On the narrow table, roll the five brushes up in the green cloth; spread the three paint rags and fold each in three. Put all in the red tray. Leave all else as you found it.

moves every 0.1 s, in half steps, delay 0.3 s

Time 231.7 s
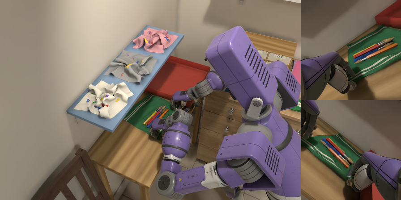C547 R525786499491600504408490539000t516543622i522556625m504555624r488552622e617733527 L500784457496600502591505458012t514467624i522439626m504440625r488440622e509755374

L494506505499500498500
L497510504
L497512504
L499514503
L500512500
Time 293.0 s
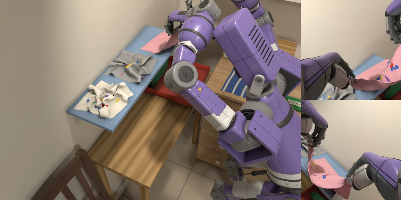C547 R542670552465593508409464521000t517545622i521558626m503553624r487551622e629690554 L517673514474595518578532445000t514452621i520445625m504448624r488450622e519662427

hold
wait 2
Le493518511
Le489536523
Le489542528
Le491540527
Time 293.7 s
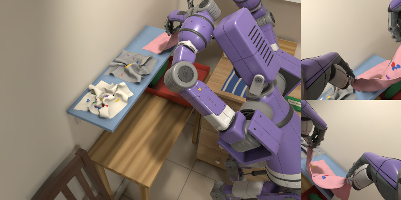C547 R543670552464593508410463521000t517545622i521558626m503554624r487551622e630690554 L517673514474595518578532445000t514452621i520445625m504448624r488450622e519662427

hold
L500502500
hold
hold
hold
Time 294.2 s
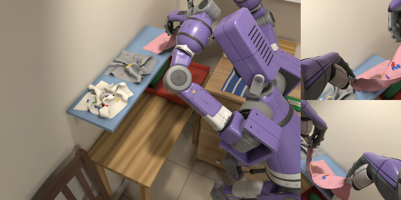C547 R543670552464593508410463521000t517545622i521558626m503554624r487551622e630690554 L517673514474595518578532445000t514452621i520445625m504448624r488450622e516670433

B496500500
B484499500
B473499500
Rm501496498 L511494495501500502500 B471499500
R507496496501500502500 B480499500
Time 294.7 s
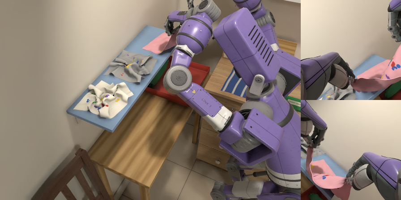C547 R543670552464593508410463521000t517545622i521558626m503554624r487551622e631690553 L518673513474595518578531445000t514452621i520445625m504448624r488450622e517670433

hold
B500500500
B500500500
B498500500
B496500500
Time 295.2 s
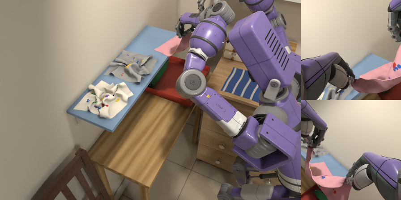C547 R554669546463592509410462521000t517545622i521558626m504554624r487551622e641690548 L529672507473595519577532446000t514452621i520445625m504448624r488450622e527670427

B495499500
B495499500
B494500500
B493500500
B492500500
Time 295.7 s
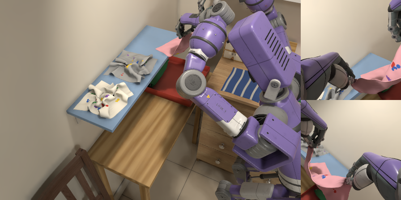C547 R554670546463593508410462521000t517545622i521558626m504554624r487551622e642690548 L529673507474595518578532445000t514452621i520445625m504448624r488450622e528670427

B492500500
B491499500
B491499500
B490500500
B490500500
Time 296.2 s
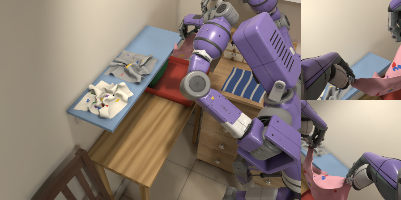C547 R558670544463593508410462521000t517545622i521558626m504554624r487551622e645690546 L532673505474595518577532445000t514452621i520445625m504448624r488450622e531670425

B490499500
B490499500
B489499500
B489500500
B489500500
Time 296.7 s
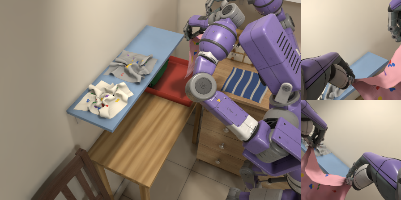C547 R563670541463593509410462521000t517545622i521558626m504554624r487551622e650690543 L537673503474595518578532445000t514452621i520445625m504448624r488450622e536670422

B490500500
B490499500
B490499500
B490499500
B491500500
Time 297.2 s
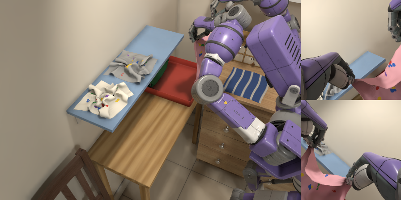C547 R568670538463593508410462521000t517545622i521558626m504554624r487551622e655690540 L542673500474595518578532445000t514452621i520445625m504448624r488450622e541670419

B492500500
B492500500
B493499500
B493499500
B494500500
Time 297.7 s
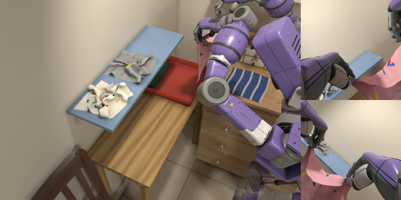C547 R572670536463593509410462521000t517545622i521558626m504554624r487551622e659690538 L547673497474595518578532445000t514452621i520445625m504448624r488450622e545670417

B495500500
B496500500
B497500500
B497500500
hold
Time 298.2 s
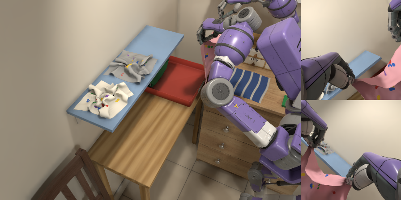C547 R575670534463593509410462521000t517545622i521558626m504554624r487551622e663690536 L550673496474595518578532446000t514452621i520445625m504448624r488450622e548670415

hold
hold
hold
hold
hold
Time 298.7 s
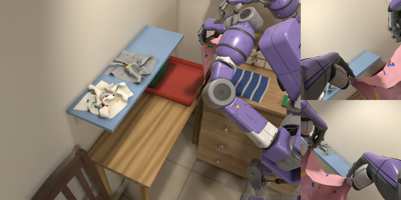C547 R576670534463593509410462521000t517545622i521558626m504554624r487551622e664690535 L551673495474595518577532445000t514452621i520445625m504448624r488450622e550670415

hold
hold
hold
hold
hold
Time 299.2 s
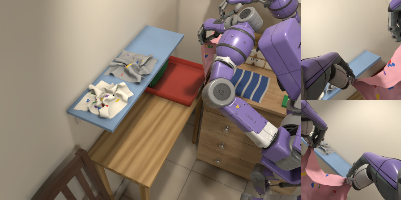C547 R576670534463593508410462521000t517545622i521558626m504554624r487551622e664690535 L551673495474595518578532445000t514452621i520445625m504448624r488450622e549670415

hold
hold
hold
hold
hold
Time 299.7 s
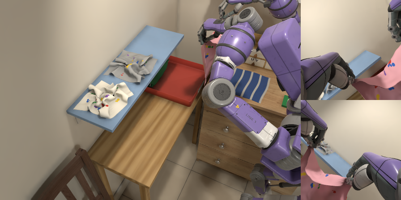C547 R576670534463593508410462521000t517545622i521558626m504554624r487551622e664690535 L551673495474595518578532445000t514452621i520445625m504448624r488450622e549670415

hold
hold
hold
hold
hold
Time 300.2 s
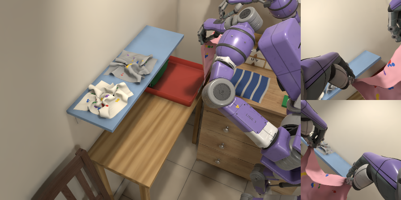C547 R576670534463593508410462521000t517545622i521558626m504554624r487551622e664690535 L551673495474595518578532445000t514452621i520445625m504448624r488450622e549670415

hold
hold
hold
hold
hold
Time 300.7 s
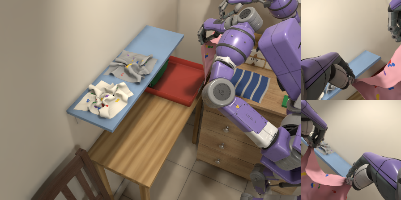C547 R576670534463593508410462521000t517545622i521558626m504554624r487551622e664690535 L551673495474595518578532445000t514452621i520445625m504448624r488450622e549670415

hold
hold
hold
R498504497 L498502497
R489522478500502500500 L488518472e479500466
R478542460499504498500 L478536448501500502500e464498430
